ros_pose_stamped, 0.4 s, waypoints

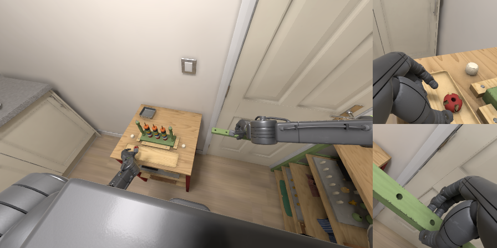R 458 -153 1097, 0 0 -100, 100 -2 0, 23, tips 12 21 104, 20 57 105, 5 57 105, -8 36 47, -18 35 43. L 370 411 849, 69 0 -73, 0 -100 0, 22, tips 13 -15 105, 12 -64 105, 6 -36 62, -8 -34 55, -18 -33 50. Base. Head 12 54. Camera 124 16 1581, 57 12 -81, 21 -98 0
right_pose: {position: {x: 0.4584, y: -0.1530, z: 1.0971}, orientation: {x: 0.713, y: 0.702, z: 0.001, w: 0.000}}
right_gripper: {position: 0.0233}
right_thumb: {thumb_x: 0.0124, thumb_y: 0.0211, thumb_z: 0.1042}
right_index: {index_x: 0.0199, index_y: 0.0567, index_z: 0.1051}
right_middle: {middle_x: 0.0054, middle_y: 0.0574, middle_z: 0.1051}
right_ring: {ring_x: -0.0082, ring_y: 0.0363, ring_z: 0.0468}
right_little: {little_x: -0.0182, little_y: 0.0350, little_z: 0.0425}
left_pose: {position: {x: 0.3704, y: 0.4113, z: 0.8493}, orientation: {x: 0.929, y: -0.001, z: 0.369, w: 0.002}}
left_gripper: {position: 0.0222}
left_thumb: {thumb_x: 0.0125, thumb_y: -0.0152, thumb_z: 0.1046}
left_index: {index_x: 0.0124, index_y: -0.0638, index_z: 0.1054}
left_middle: {middle_x: 0.0056, middle_y: -0.0363, middle_z: 0.0625}
left_ring: {ring_x: -0.0081, ring_y: -0.0339, ring_z: 0.0554}
left_little: {little_x: -0.0176, little_y: -0.0326, little_z: 0.0498}
base: {forward: 0.0000, left: 0.0000, turn_left: 0.000}
head: {pan: 0.210, tilt: 0.944}

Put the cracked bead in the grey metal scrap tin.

right_pose: {position: {x: 0.4587, y: -0.1534, z: 1.0970}, orientation: {x: 0.713, y: 0.702, z: 0.000, w: 0.000}}
right_gripper: {position: 0.0092}
right_thumb: {thumb_x: 0.0136, thumb_y: 0.0363, thumb_z: 0.1002}
right_index: {index_x: 0.0190, index_y: 0.0481, index_z: 0.1029}
right_middle: {middle_x: 0.0053, middle_y: 0.0523, middle_z: 0.1041}
right_ring: {ring_x: -0.0083, ring_y: 0.0365, ring_z: 0.0466}
right_little: {little_x: -0.0176, little_y: 0.0341, little_z: 0.0433}
left_pose: {position: {x: 0.3666, y: 0.4167, z: 0.8433}, orientation: {x: 0.930, y: -0.001, z: 0.366, w: -0.001}}
left_gripper: {position: 0.0228}
left_thumb: {thumb_x: 0.0125, thumb_y: -0.0155, thumb_z: 0.1045}
left_index: {index_x: 0.0125, index_y: -0.0642, index_z: 0.1054}
left_middle: {middle_x: 0.0056, middle_y: -0.0364, middle_z: 0.0618}
left_ring: {ring_x: -0.0081, ring_y: -0.0340, ring_z: 0.0559}
left_little: {little_x: -0.0183, little_y: -0.0334, little_z: 0.0495}
base: {forward: 0.0000, left: 0.0003, turn_left: 0.000}
